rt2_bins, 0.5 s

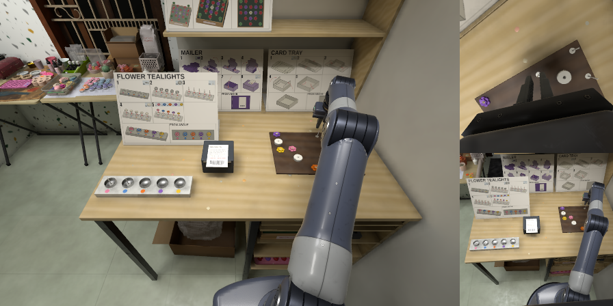R 702 -327 73, 29 -11 -95, -35 -94 0, 16. Base. Head -6 45. Camera 23 144 632, 70 -7 -71, -10 -99 0

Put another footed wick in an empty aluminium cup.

0 129 129 118 128 128 128 218 128 128 128 128 128
